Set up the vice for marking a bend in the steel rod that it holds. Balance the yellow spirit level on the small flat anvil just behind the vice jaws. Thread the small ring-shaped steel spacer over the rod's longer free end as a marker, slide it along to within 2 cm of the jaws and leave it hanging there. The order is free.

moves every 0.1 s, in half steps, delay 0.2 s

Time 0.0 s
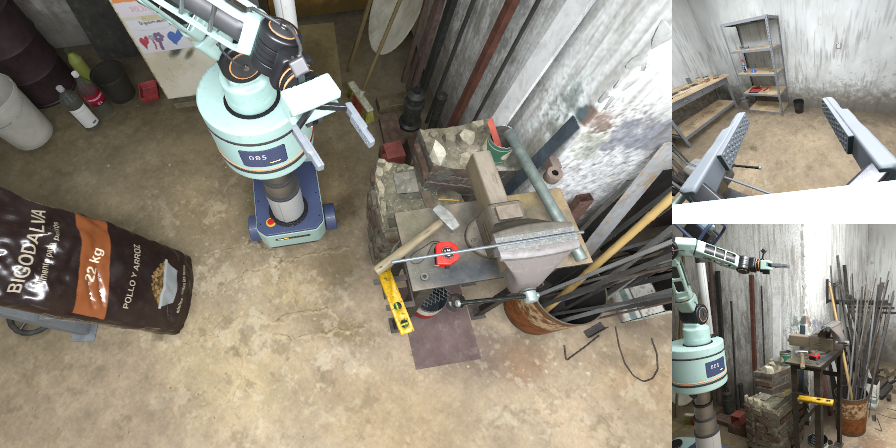C566 R503627332549507413413493450080e393598428

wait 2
R498500500
R496502500500500502500
R494506498502500504500
R492510499502500504500
R490512497504500506500
R488516495505500508500
R486518495505498510500
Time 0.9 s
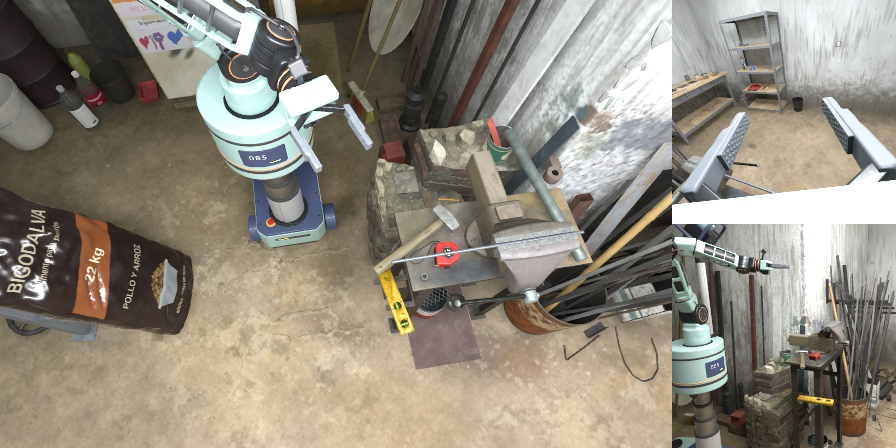C566 R502629332549509413414492450080e393598429

R482520495505498510500
R478524496507498510500
R476526496507500512500
R476530496509498511500
R474532496509498513500
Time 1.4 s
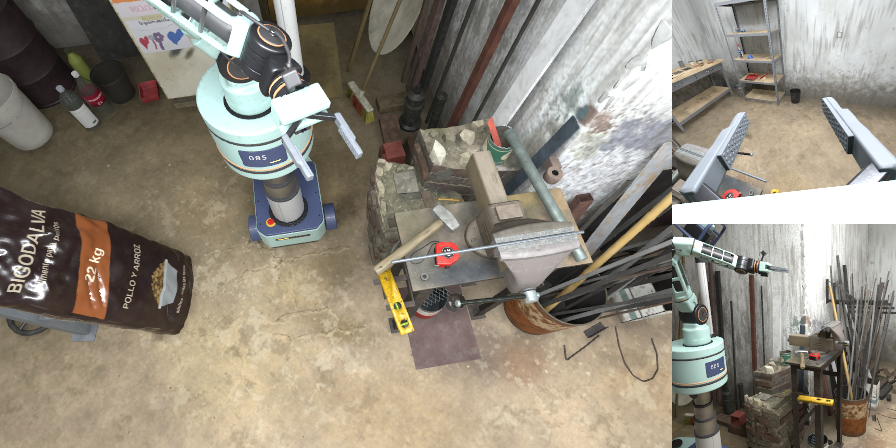C566 R498633331549517415415488449080e393597433

R468534496511498513500
R466534498511498513500
R466536500511496513500
R464536500513494511500
R460538501513494511500
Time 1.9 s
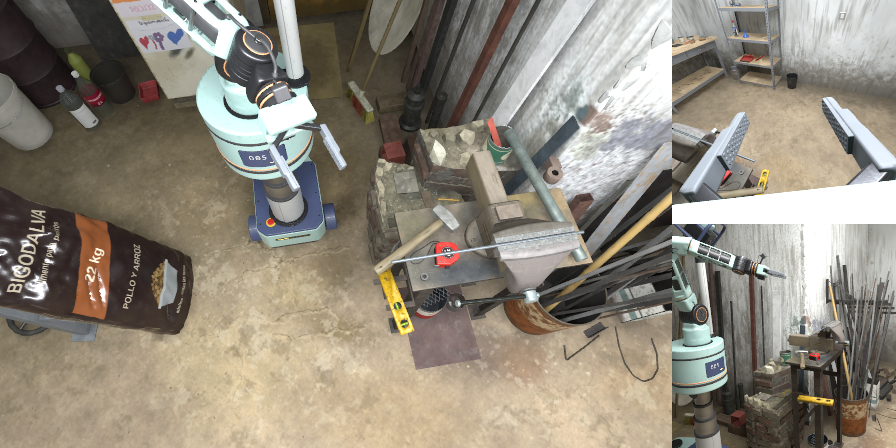C566 R491641330548529417418483446080e394595439

R460536505513494511500
R460538507513494511500
R458536507515494509500
R456536507515494507500
R457534509513492507500
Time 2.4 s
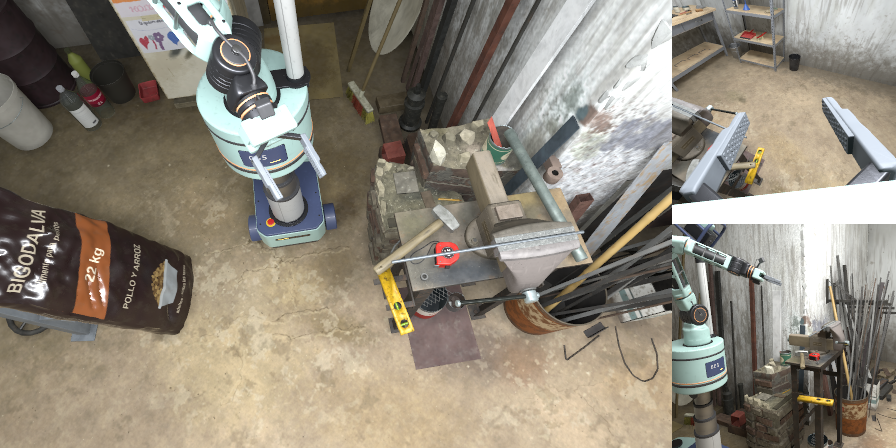C566 R483649331549540423421482441080e397593446

R457532511512492505500e522492527
R455530513512490503500e528490528
R457526515512490499500e534488528
R459522515510490497500e534488524
R457516515508490495500e536490522
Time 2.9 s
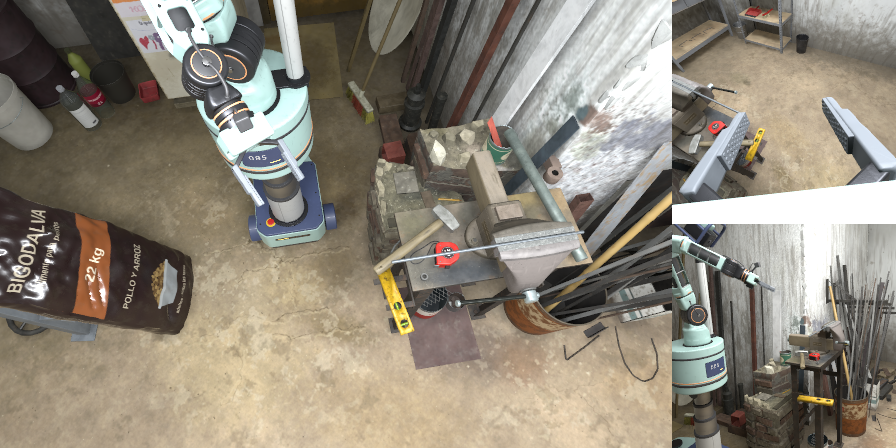C566 R472657333553550431427486433080e403590454

R457512515506490494500e537490520
R457506515503492492500e537492516
R455500515501492488500e535492512
R451494515497492486500e535492510
R453488511493492484500e536492504
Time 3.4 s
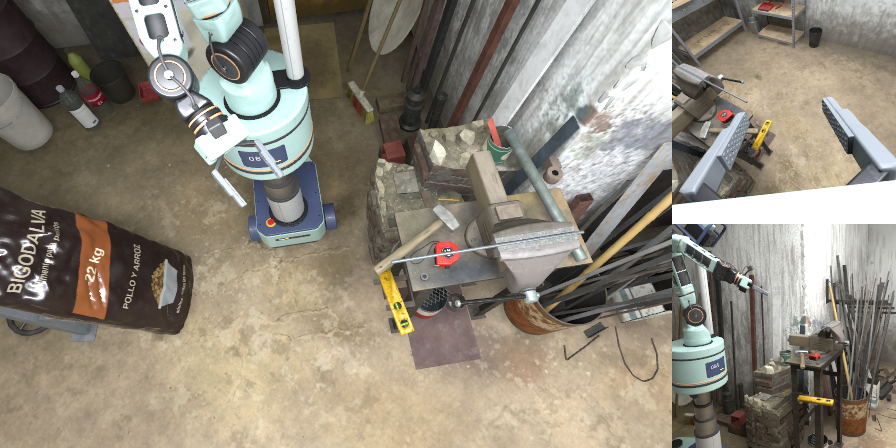C566 R462660336560549437431493428080e411588458

R452484507491494485500e538492497
R450476507487496483500e538494493
R444470508483496483500e537494489
R438464508479498481500e533496488
R432462503477502482500e531496482
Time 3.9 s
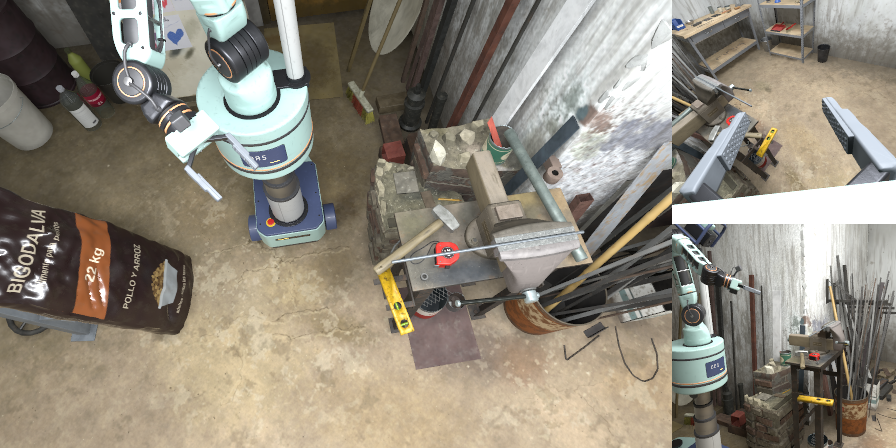C566 R452656338568538437434496425080e417587458

R424458503473504482500e529498480
R414462504473510484500e528498472
R399506487497522488500
R397572461538538493500
R406626448568548499500
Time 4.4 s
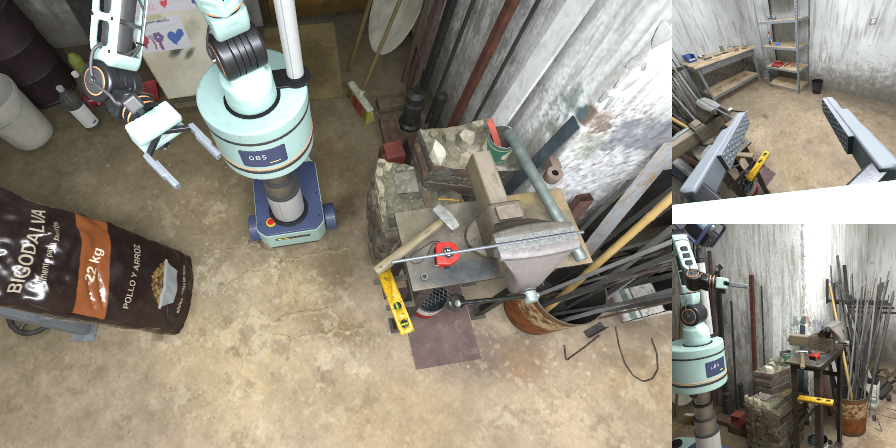C566 R433649339568516428429492430080e426586452

R417644452578554503500
R415636464575560507500e536506441
R406620472565566510500e539508447
R398600479555570514500e541510451
R391580483545574519500e541512455
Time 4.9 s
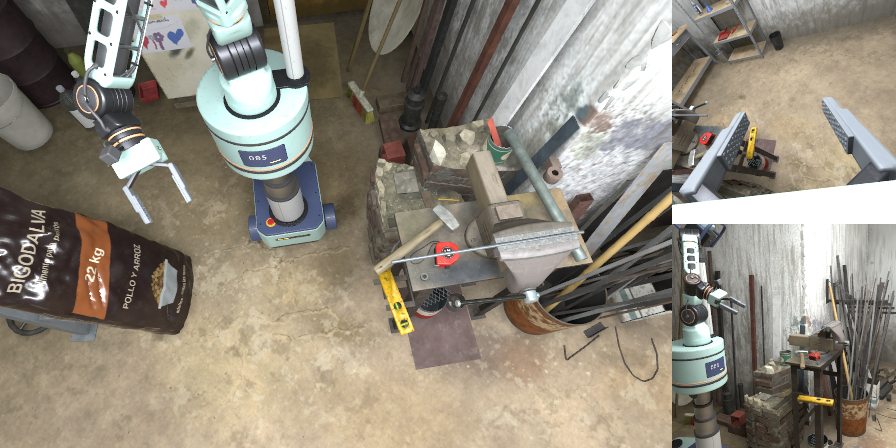C566 R412677330536556426407519469080e434587437

R385556486534576522500
R385536488522576527500
R393516485510572529500e541514461
R414502480500558534500e530512468
R450494469494538534500e510508477
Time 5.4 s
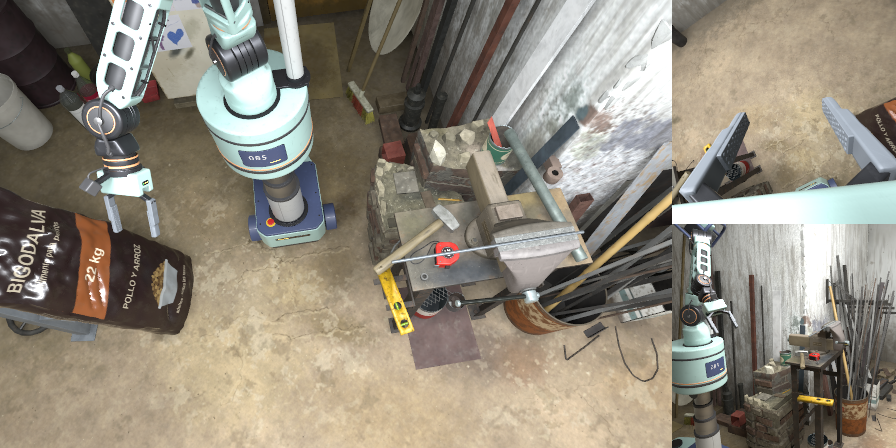C566 R389690327491575435403508523080e441590428

R486492465494516534500e497504486
R515488459494502530500e486500495
R527482458492494529500e482498501
R533476456488490525500e480498501
R539468453486488523500e480498503
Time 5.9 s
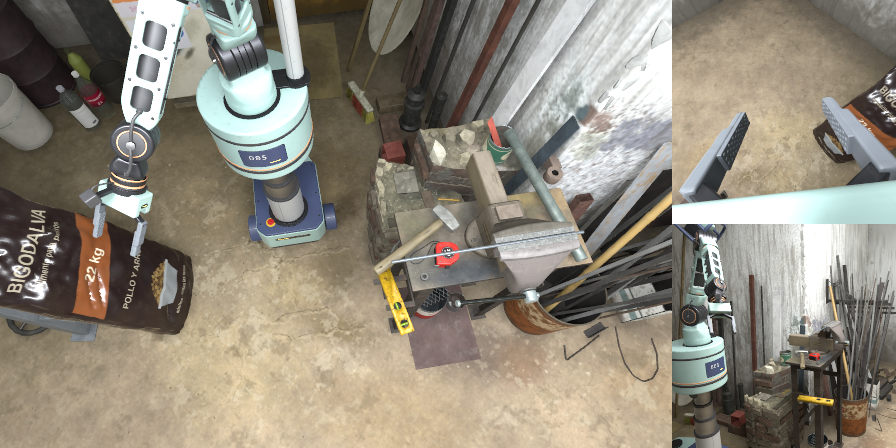C566 R382689320460567438411485542080e444592423

R545462453483488521500e482496503
R549454455481488521500e482496505
R553448456479488519500e484498505
R555444458477488518500e484498507
R557442460475488516500e486498507
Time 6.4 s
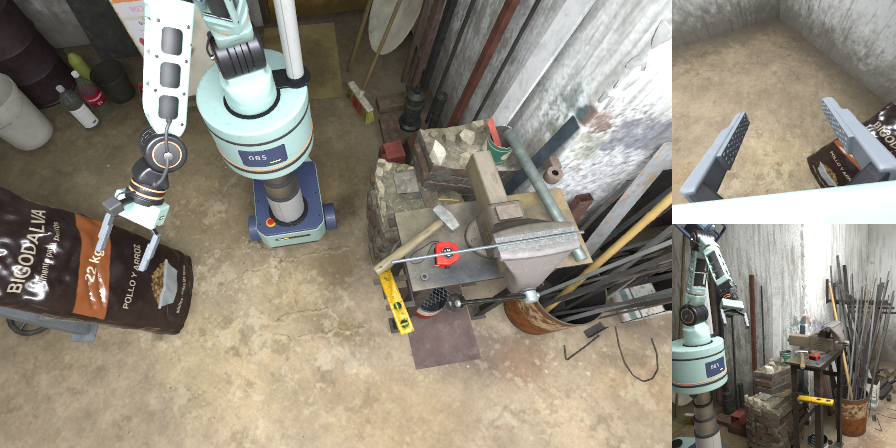C566 R393680308455549426411473537080e439591424

R560438462473486516500e488498507
R560434466473486514500e488498507
R560434472473488512500e488498507
R553442476475490510500e488498503
R539458481480492507500e488500499
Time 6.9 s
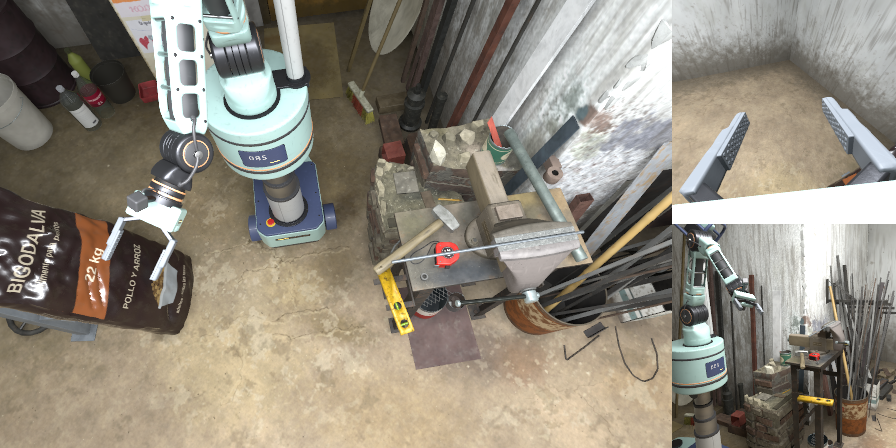C566 R406666300458528414411470534080e437590425

R515478487486496503500e487502491
R491500493e485504487
R474518496498502498500e485506481
R464530498502504496500e483506481
R458532503504508494500e483506481
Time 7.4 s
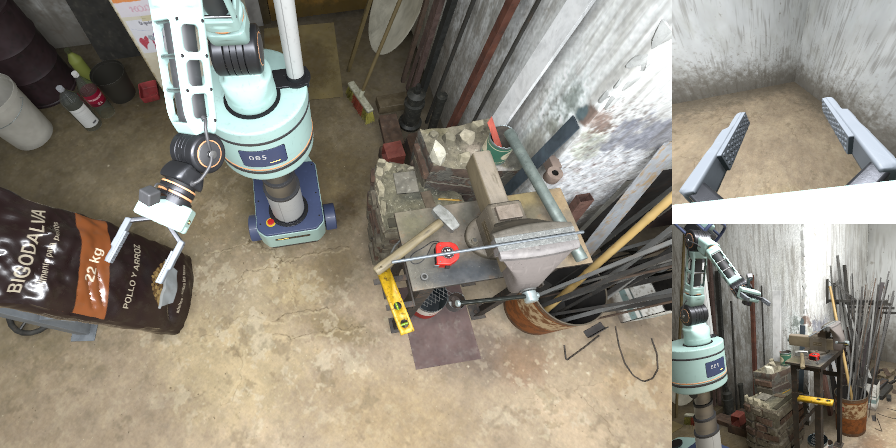C566 R409662297460518410411471534080e434591424

R456534505506508494500e483506481
R458532505506508496500e485506483
R462530505504506496500e485506485
R468528504504506496500e485506487
R470526506504504496500
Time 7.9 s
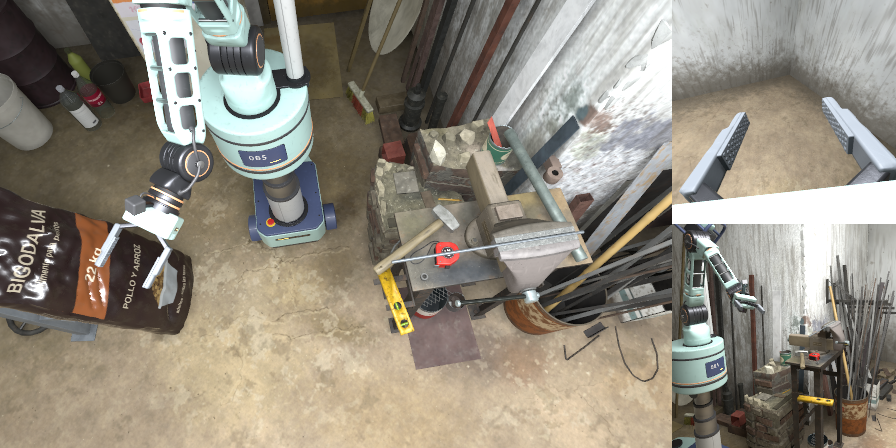C566 R400670297456523413411473538080e430592419

R474522506504504496500
R478518505502504496500
R482514505502504496500
R484510503
R488506503
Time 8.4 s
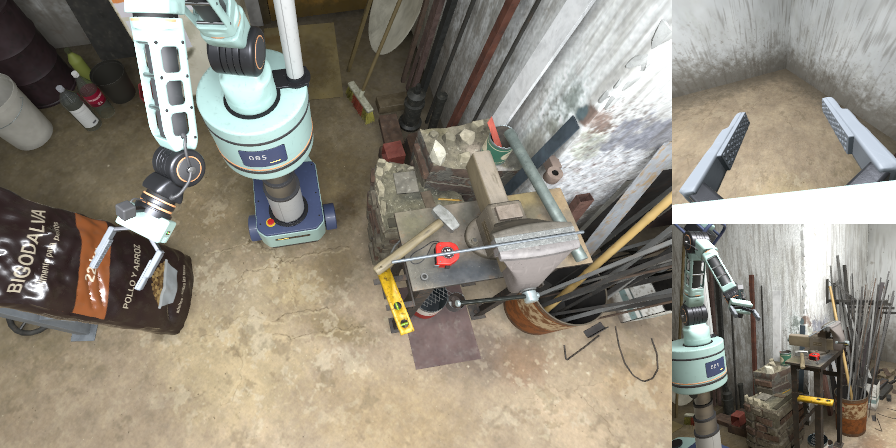C566 R394675298454526415412475540080e428593417

R494504502
hold
R500500500
hold
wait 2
R512514505502500500482
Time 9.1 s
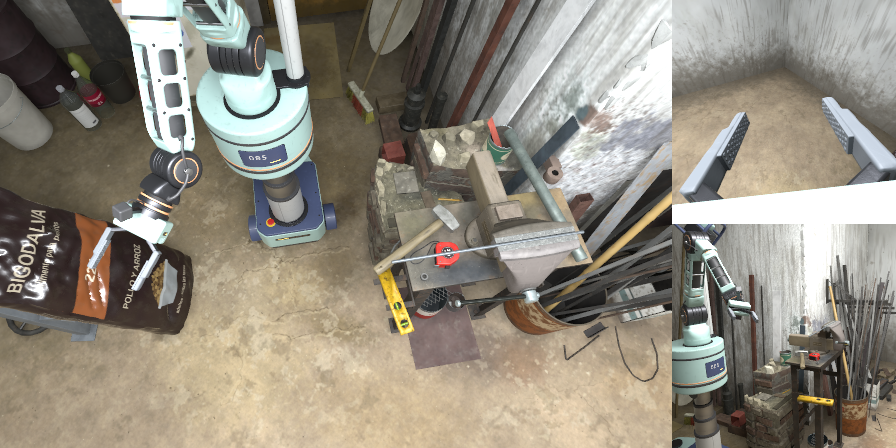C566 R393676298454527415412476541080e427594417

R525530508504498498500
R535544512506496498500
R535544512504496498500
R533540512504496498500
R535540512504496498500e497508484
R543552513506494498500
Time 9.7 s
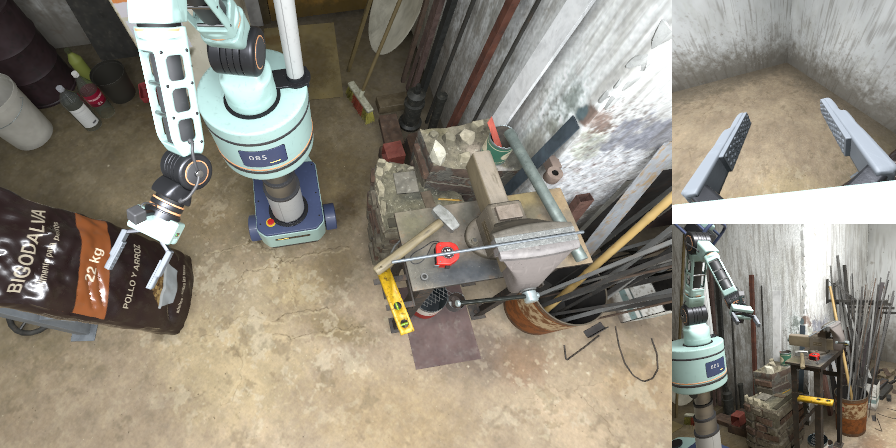C566 R398683300456529415411476538062e428595414

R555570518506492498500
R572590523508490497500
R590608528508486497500
R598618529508486495500
R600624531508484495500
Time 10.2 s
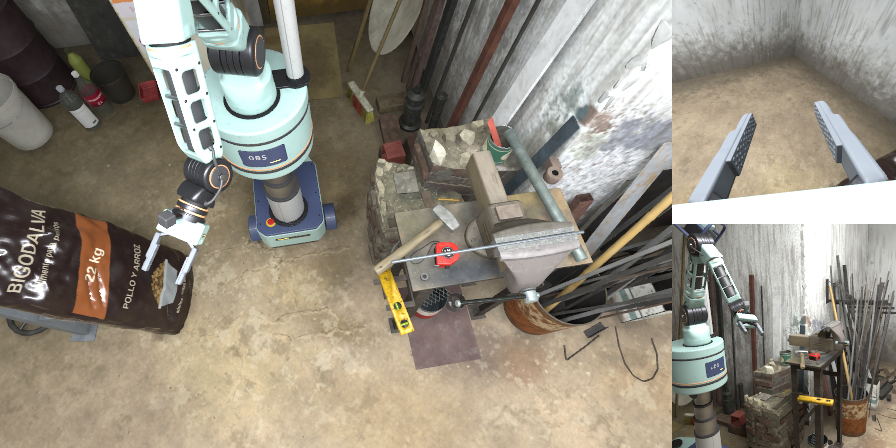C566 R411698304461534414408476532062e429599405

R602626533508484495500
R604626533508484497500
R605626535508484497500
R605626535508484497500
R605624535508484495500
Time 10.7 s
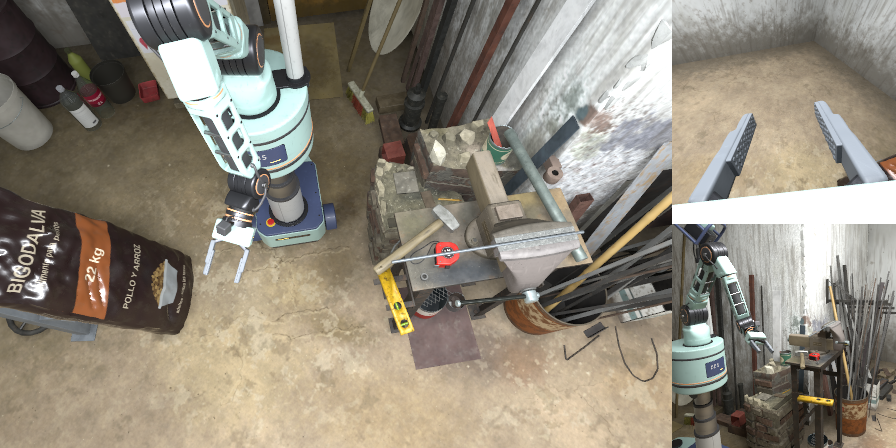C566 R434726311473540413405477519062e435614385

R604622533510486495500e549600425
R598614531510486495500
R588604530510488495500
R572584525508490497500
R557566520506492498500
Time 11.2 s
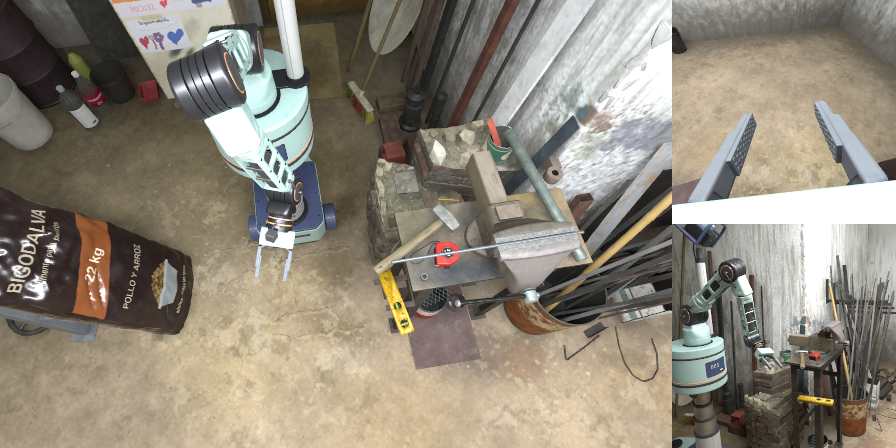C566 R457754318484547413402479507062e447636369

R543546513504494498500
R535536512504494498500
R539542513504494498500
R551556517506492498500
R572578521506490498500e539574479
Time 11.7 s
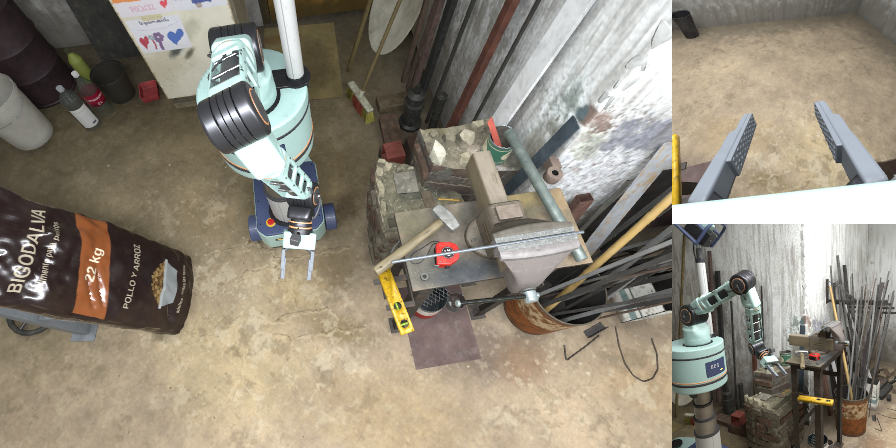C566 R468766322489550414402480501062e452645365

R590594524508488497500e547590481
R604606529508486495500
R612612530508484495500
R616612532506482496500
R618610530506480496500e567610509
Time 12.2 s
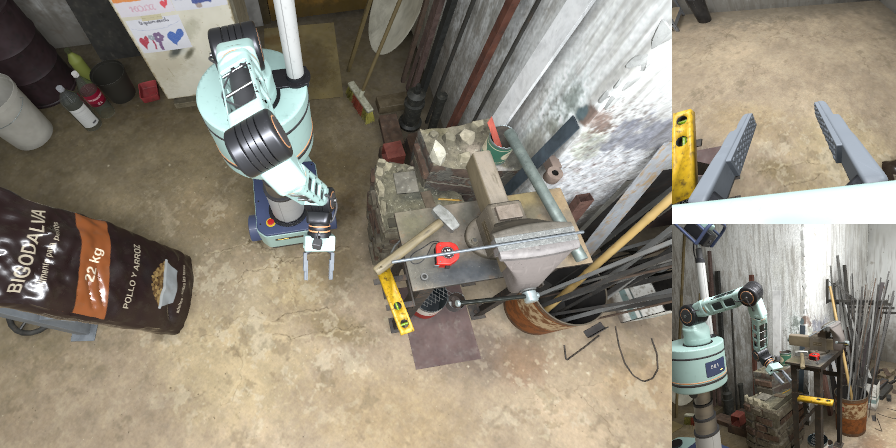C566 R487787327498555417402483491062e465666361

R622606528504480496500e563604516
R622600526504480496500
R614586522506482494500
R601572517510486493500e538564522
R579550511514490493500e517540511
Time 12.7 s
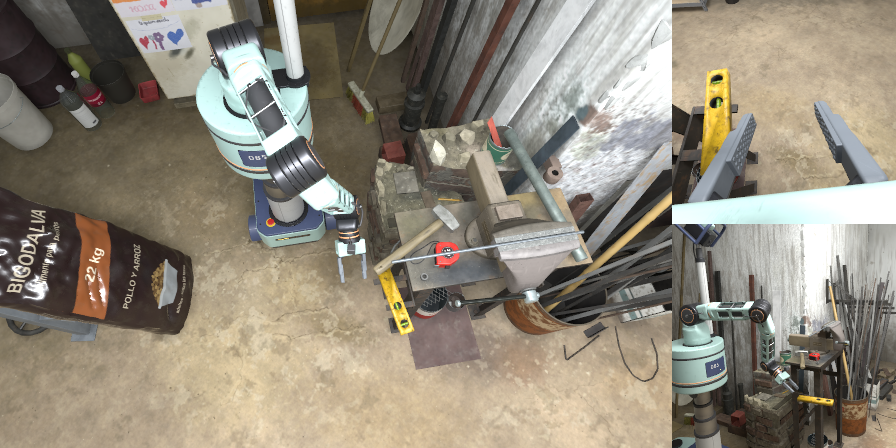C566 R514811333512558419404486476062e480690365

R561536508516494493500
R545524507518496493500
R537520508518498495500
R530518506520498495500
R526514506520498495500
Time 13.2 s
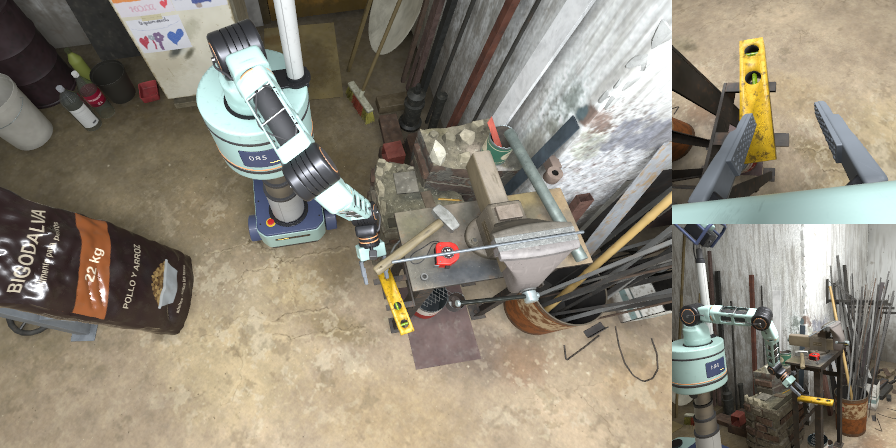C566 R530822335520565427405494470062e483696367

R516508503
hold
R500500500502500500500
hold
hold
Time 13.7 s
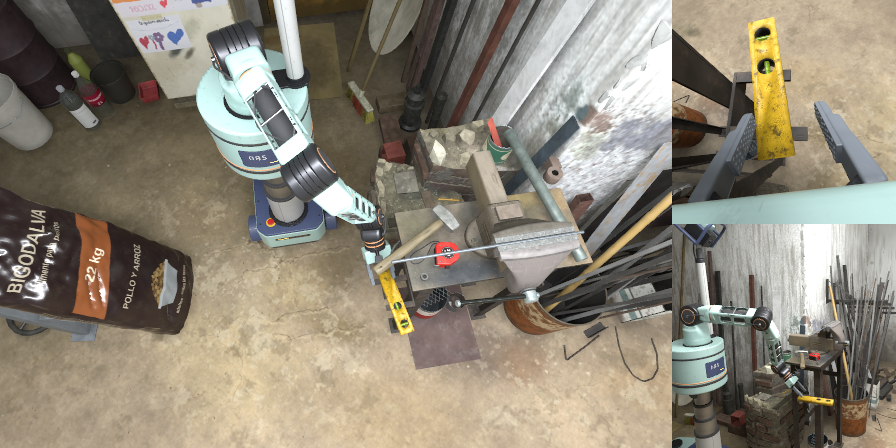C566 R534824336522572434405500469062e482695367

R510512501498502500500
R522526502494502498500
R530544502492502497500
R530550498492502497500
R520548495e511560519
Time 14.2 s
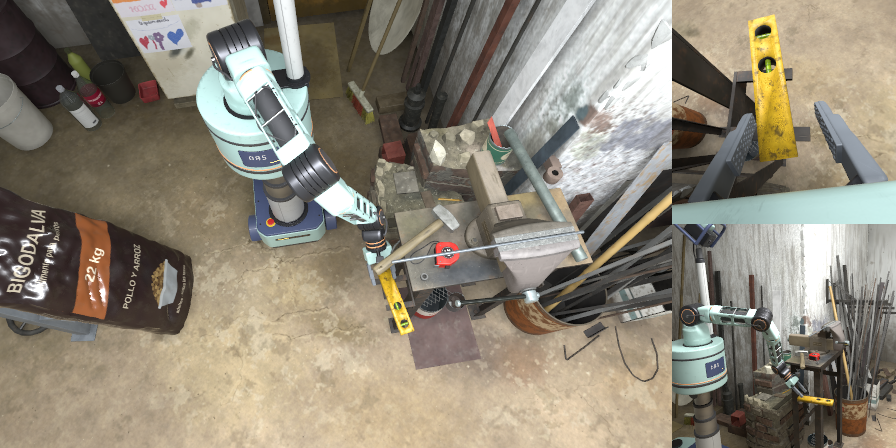C566 R536826336521571433405500469062e483698368

R512540493e505548514
R504524496e498528506
hold
hold
hold
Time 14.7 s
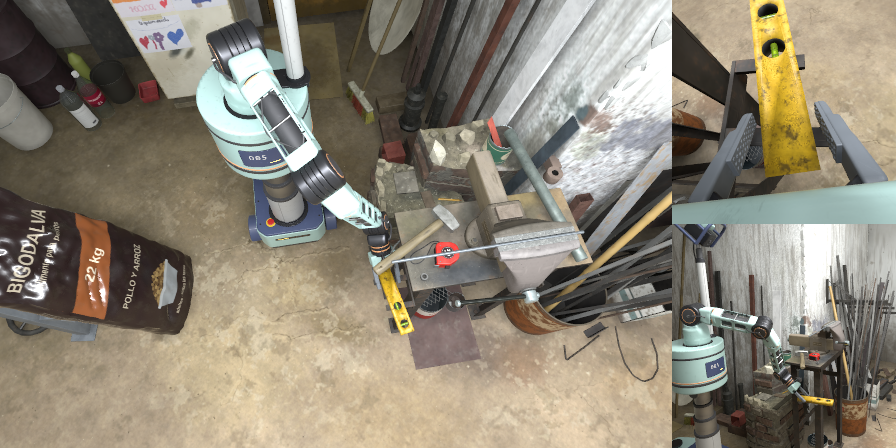C566 R540836335522568430405500470062e486710372

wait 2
R500500500500500500460
R500500500500500500460
R500500500500500500460
hold
R500498500500500500460
R500498500500500500490
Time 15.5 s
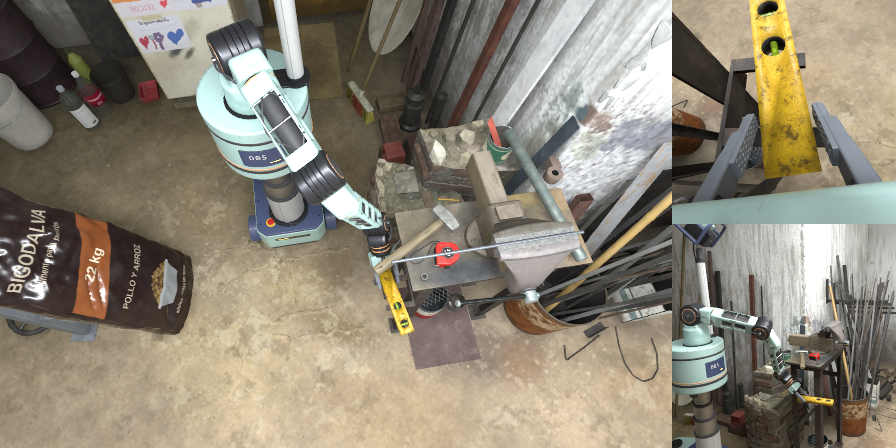C566 R540836335522568430405500470045e486710372

R496490500500500500490
R490478497498500500490
R475466492
R459464485
R449470483500500500500
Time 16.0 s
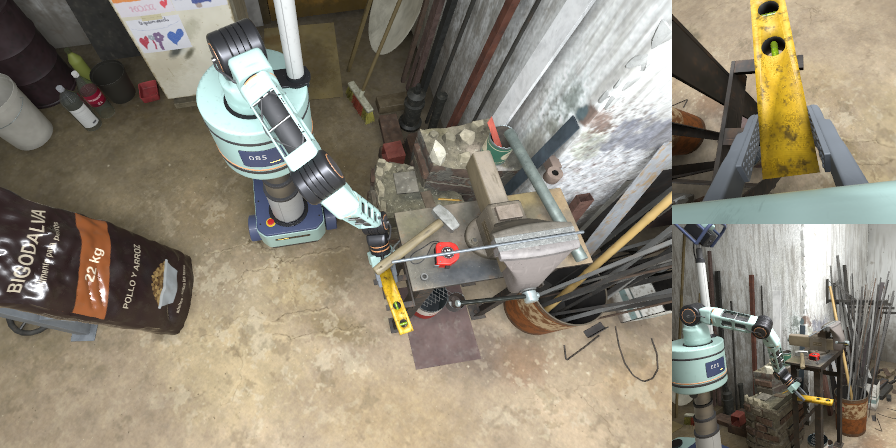C566 R539834335522568430405500470045e486709371

R453476483
R465484488
Re481492489
R492496499
hold
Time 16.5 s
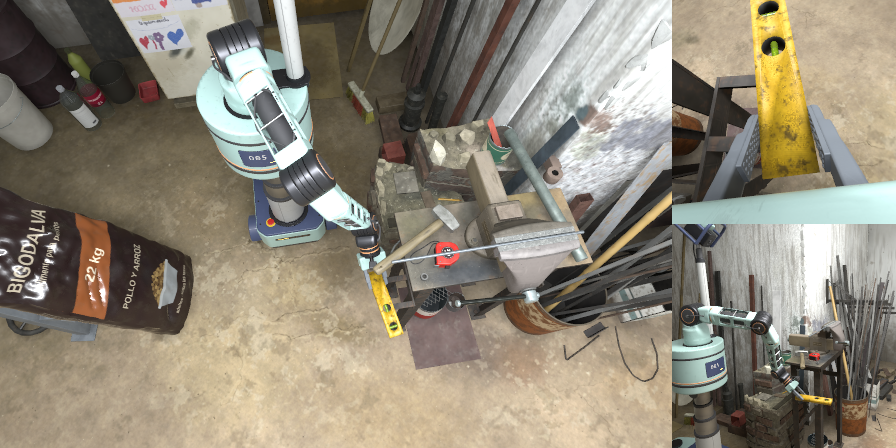C566 R530829332522569431405500470045e480701366

R500498502
hold
hold
R490482501
R480462499
R464434494
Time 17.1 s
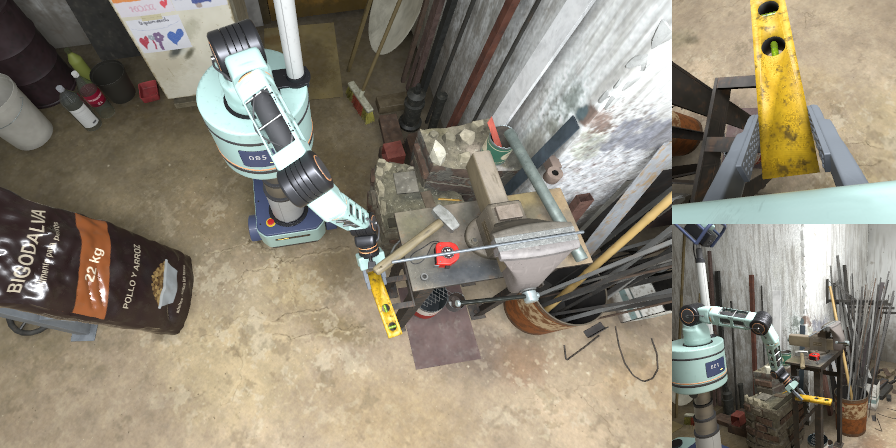C566 R529829332522569431405500470045e479701366

R453412493
R441390492e450390477
R433372494498498500500e439378480
R432360497498494500500e431362489
R434354498498492500500
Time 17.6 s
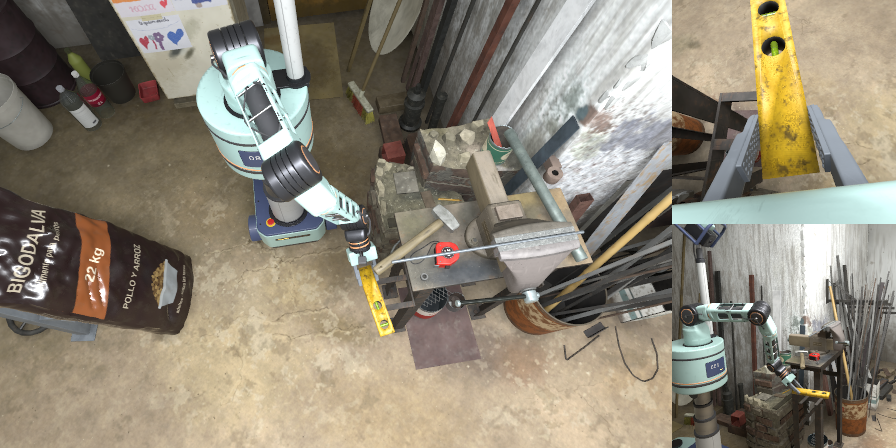C566 R518809331522569431405500470045e470680361

R446354506498486498500
R459356513498482498500
R477370522500476500500e424380527
R494390526500474500500e403416517
R506418526500478500500e400454505
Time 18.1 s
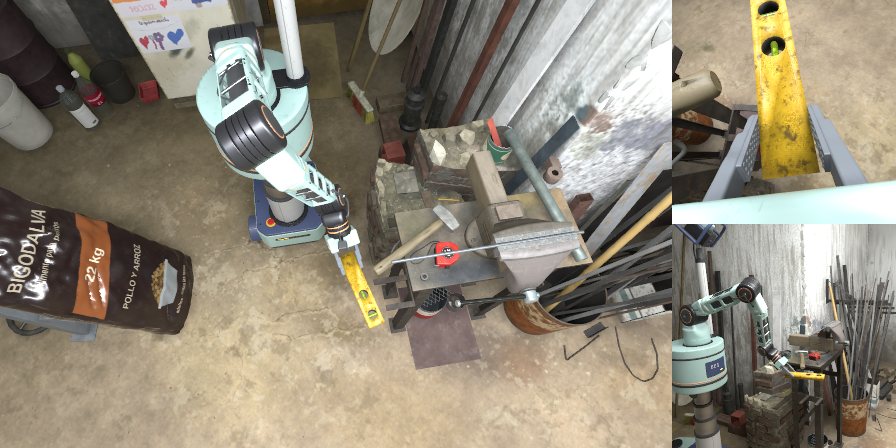C566 R507777333530568433409500459045e455648364

R511438521498480498500e418478500
R520452523498482498500e438486500
R526454526498480498500e448484504
R537444538500474500500e453476511
R549432549500466500500e457468517
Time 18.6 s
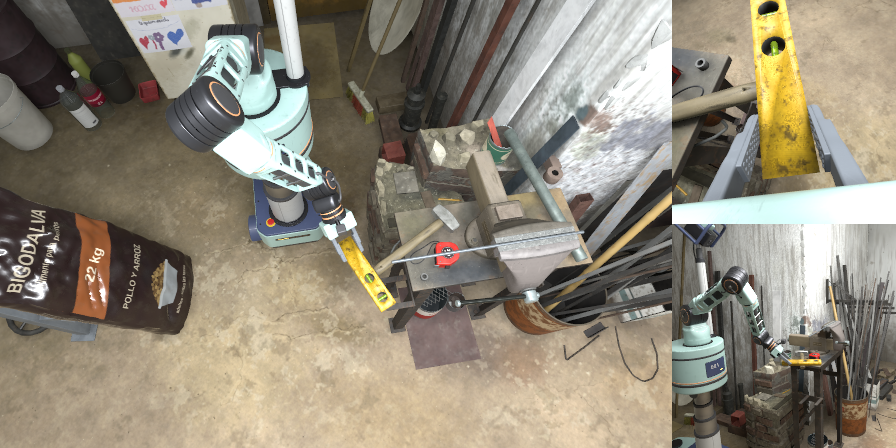C566 R510762338541568439417500445045e437641365

R571422565498456498500e467460522
R587420576498448498500e473466520
R602420581498444498500e475482512
R605426577500446498500e476500502
R599436567500452498500e488510495
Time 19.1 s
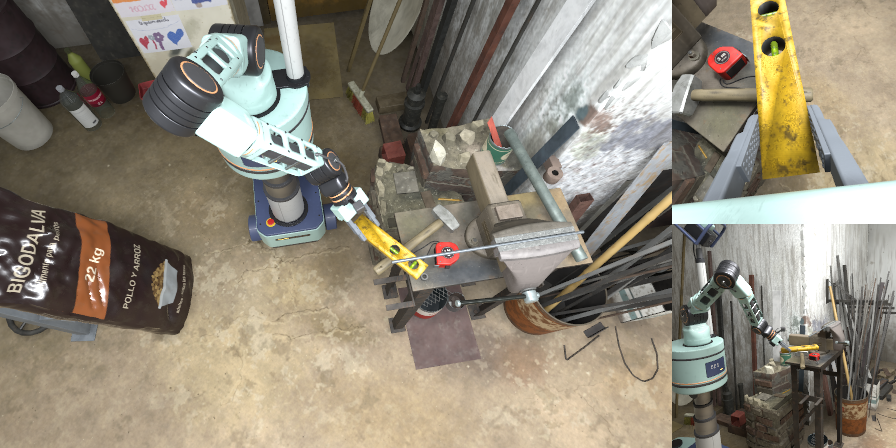C566 R526746353559568456440500420045e430633370

R588448556500458498500e502512494
R571462541500468498500e507512491
R556474528500476498500e509514491
R548478521500482498500e511512491
R550480521500480498500e524502498
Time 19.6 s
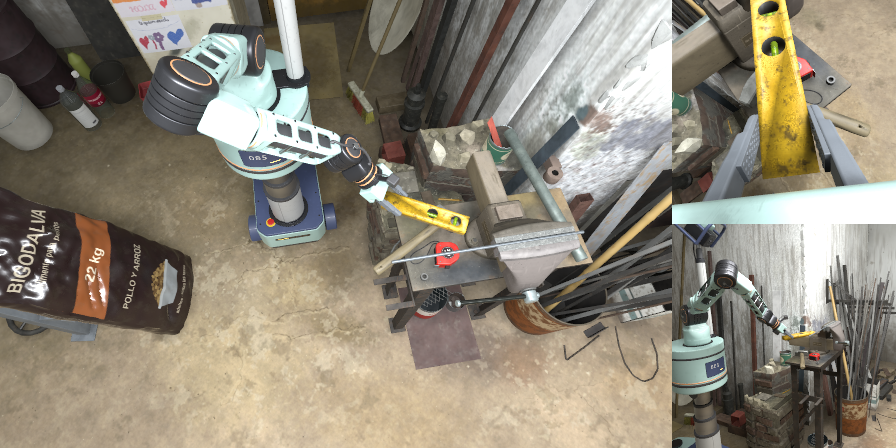C566 R545736364569568476467500405045e431634369

R570478521500476498500e551488509
R592478522500470498500e579480519
R621482518500464498500e610480527
R641488510500462498500e635488533
R648502494500464498500e649506534
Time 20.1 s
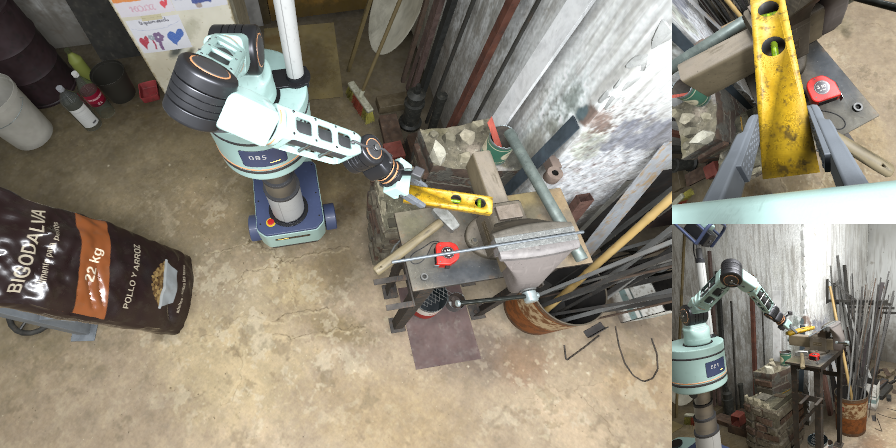C566 R562732369573568491488500401045e445631372

R643518480498468500500e649526532
R628528469498474498500e636544527
R614534466498480498500
R578532471500488498500
R551522477500494498500
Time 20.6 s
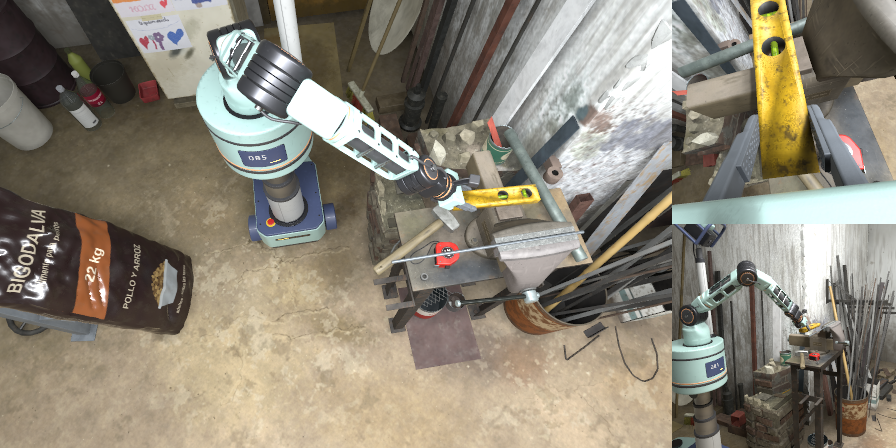C566 R593736365573568509512500401045e477636379

R525512484500498498500
R512504493
hold
hold
hold
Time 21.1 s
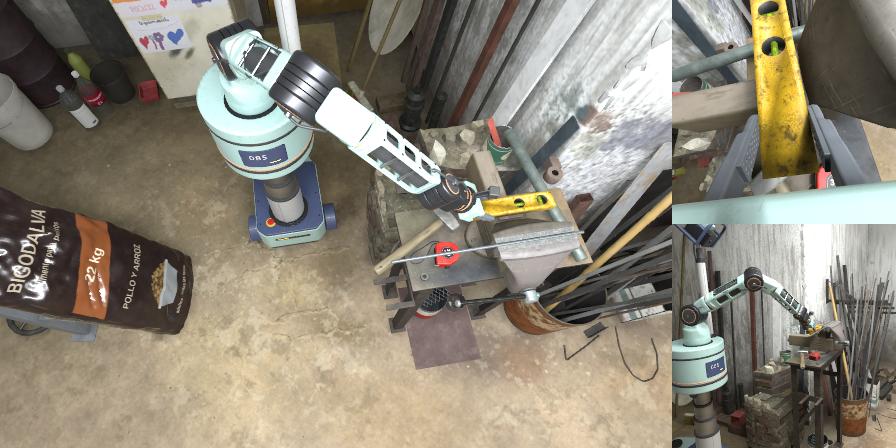C566 R600739362573568511515500401045e484642380

R500500500
R500504500
R500508500
R500510500
R500506500
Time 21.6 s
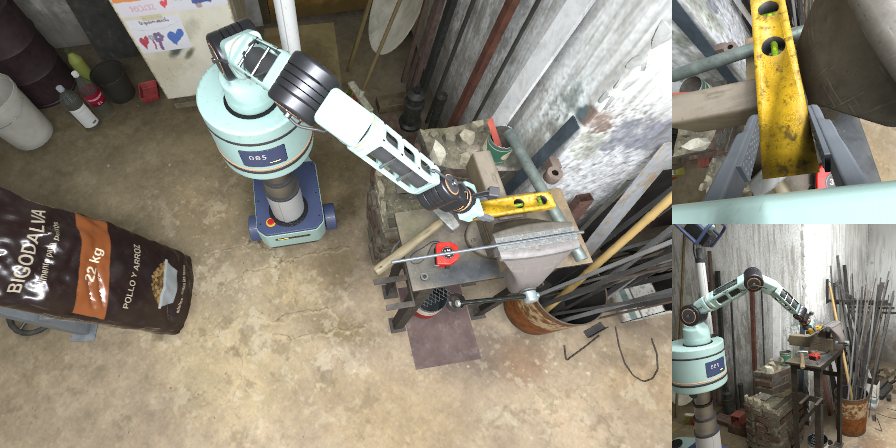C566 R600740362573568511515500401045e484643380

R498506500
R500506500
R500508500
R500508500
R500498500
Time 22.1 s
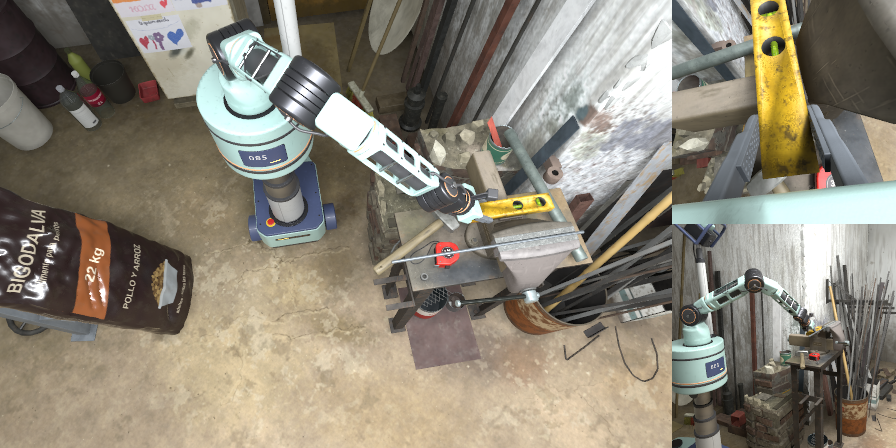C566 R600741362573567511515500401045e484644379

hold
hold
hold
hold
hold
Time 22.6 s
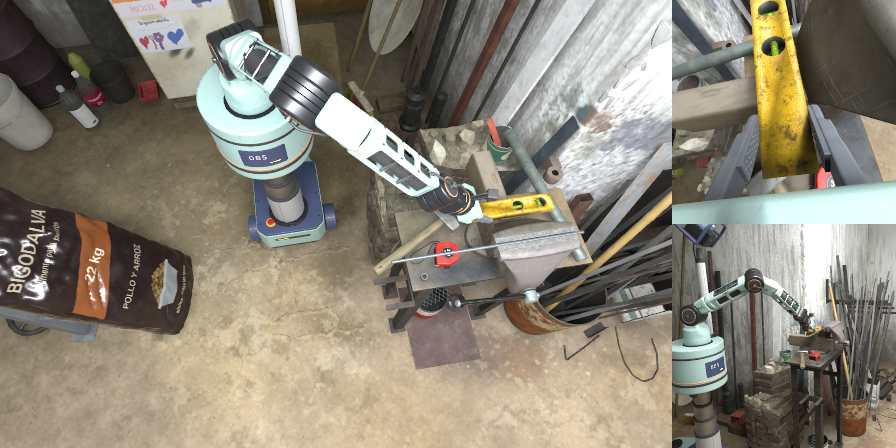C566 R600741361573568511515500401045e484644379

R500500502500500500512
hold
hold
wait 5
R500498500
hold
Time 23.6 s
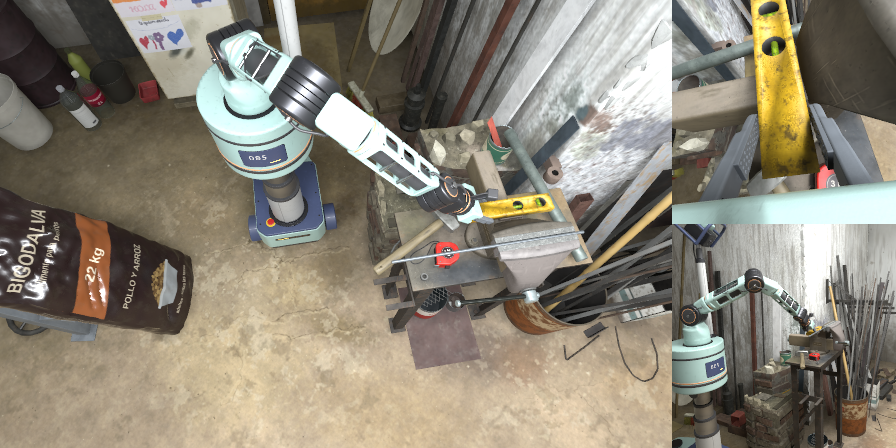C566 R600742362573568511515500401057e484644379

R496494498
R488486499
R478474498
R462464495
R449460491
R443464492
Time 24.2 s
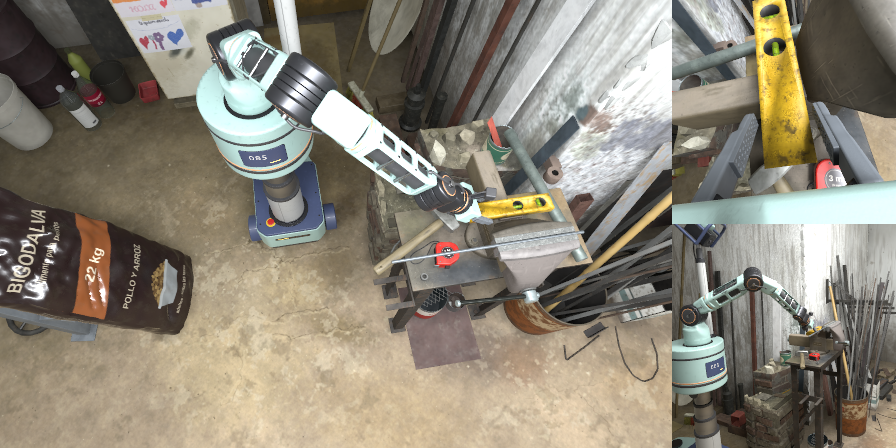C566 R596738361573568511515500401058e481640379

R449472493
R470484498
R488494499
hold
hold
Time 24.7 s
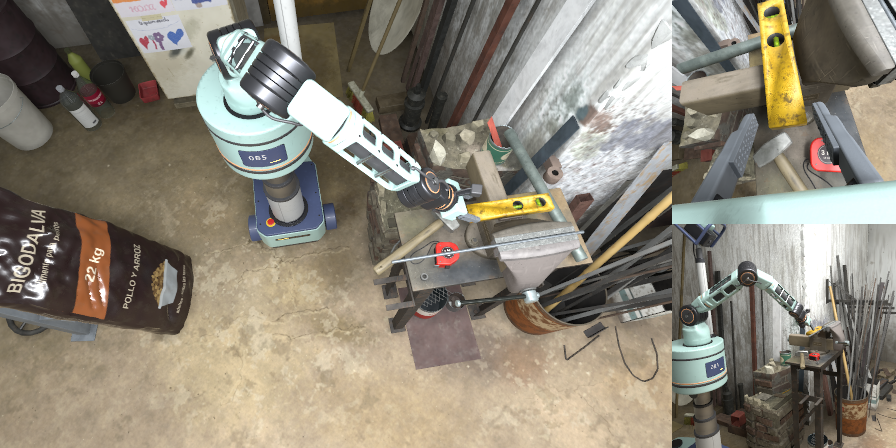C566 R587732360573568511515500401058e473634378

hold
R484508495500502500475
R469518492500506500500
R457526487500508500500
R459528487500508500500
R465532484500508500500
